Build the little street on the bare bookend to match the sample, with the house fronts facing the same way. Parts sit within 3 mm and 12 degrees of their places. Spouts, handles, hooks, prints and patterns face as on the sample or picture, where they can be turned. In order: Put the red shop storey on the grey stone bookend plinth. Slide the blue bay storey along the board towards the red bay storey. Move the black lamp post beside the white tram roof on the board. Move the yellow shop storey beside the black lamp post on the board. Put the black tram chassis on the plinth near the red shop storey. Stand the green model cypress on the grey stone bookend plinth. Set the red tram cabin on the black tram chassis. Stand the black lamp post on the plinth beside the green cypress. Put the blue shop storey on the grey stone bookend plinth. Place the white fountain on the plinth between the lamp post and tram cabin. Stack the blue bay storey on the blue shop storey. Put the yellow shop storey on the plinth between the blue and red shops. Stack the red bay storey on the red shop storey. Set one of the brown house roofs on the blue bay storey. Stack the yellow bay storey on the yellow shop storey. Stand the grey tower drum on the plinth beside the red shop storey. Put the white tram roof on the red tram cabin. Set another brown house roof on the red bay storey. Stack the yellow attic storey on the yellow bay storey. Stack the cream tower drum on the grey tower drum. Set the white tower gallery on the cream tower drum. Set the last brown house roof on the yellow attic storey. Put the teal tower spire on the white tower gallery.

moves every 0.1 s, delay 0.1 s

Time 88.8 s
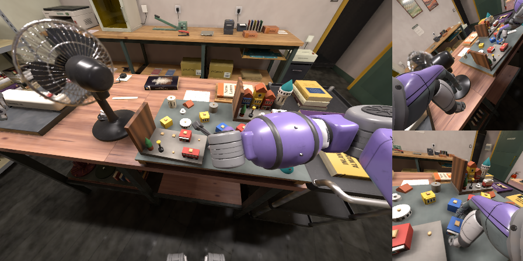C549 R520599325472591530573500568044t515517624i524576625m506577625r490540566e589548295 L394545299500600500452500412030t515476624i524432625m506430625r490460566e377528213 E500549

Rt500504500i500495500m500495500
Rt500504500i500495500m500495500
Rt500504500i500494500m500495500
R500497500t500501500i499499500m500499500
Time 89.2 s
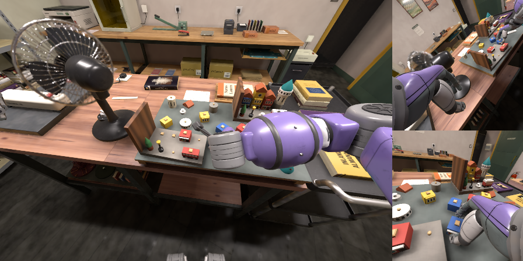C549 R520599325472591530573500568034t515521624i524570626m507571625r490540566e589547295 L394544299500600500452500412030t515476624i524432625m506430625r490460566e377528213 E500549

R500492500t501513497i499494498m499495498r500500499
R500486500t502525493i498489497m499490496r500500497
R499482500t503531489i498484495m499486494
R494480502500498499500t503529490r500500497
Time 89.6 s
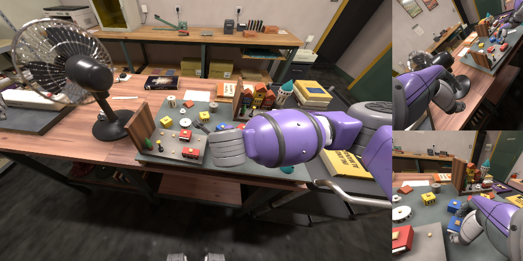C549 R520596325472591530573500568031t515523624i524569625m506570625r490540565e589546295 L394544299500600500452500412030t515476624i524432625m506430625r490460566e377528213 E500549

R487478503500496499500t503529490i498483495m500485494r500500497
R475478506500492500500r500500497e485485511
R465479508500488500500r500500497e480484513
R457482510500485500500e475487514
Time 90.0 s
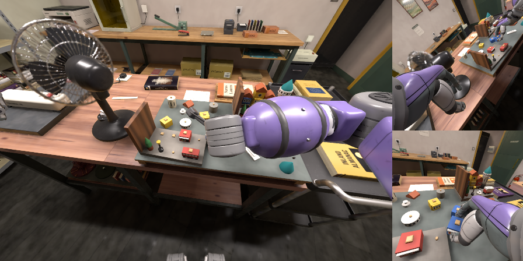C549 R513587327470591528567500574030t515524624i524569625m506569625r490540560e583540299 L394544299500600500452500412030t515476624i524432625m506430625r490460566e377528213 E500549

R454487510499484500500r500501497e474491513
R453491511500484500500e473493511
R453494511500483501500e473495509
R453500511500483501500r500501499e474499508
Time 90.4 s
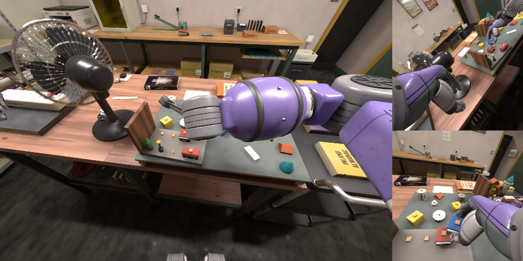C549 R497582330466592521552500586030t515524624i524569625m507569625r490541557e575537303 L394544299500600500452500412030t515476624i524432625m506430625r490460566e377528213 E500549

R455506510500484500500e474502507
R455510510501485500500e473504505
R459515509501486501500t502529491r499502499e476507503
R470518507500489501500
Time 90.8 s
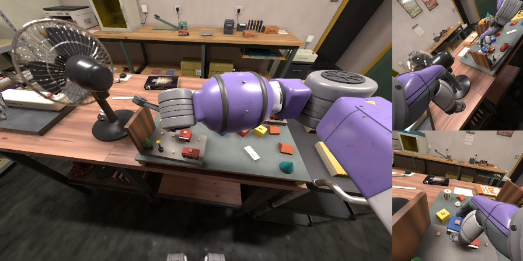C549 R476584335462592512529500596030t515524624i524569625m507569625r490542556e561538306 L394544299500600500452500412030t515476624i524432625m506430625r490460566e377528213 E500549

R481519504500493501500
R492515502
R498512501
R500506500500500500500
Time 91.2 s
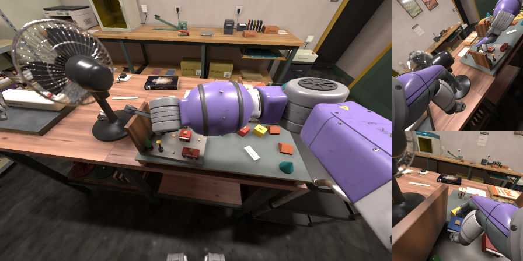C549 R468591336460591508520500598030t515524624i523569625m507569625r489544555e558542306 L394545299500600500452500412030t515476624i524432625m506430625r490460566e377528213 E500549

hold
hold
hold
R501501499503501500500
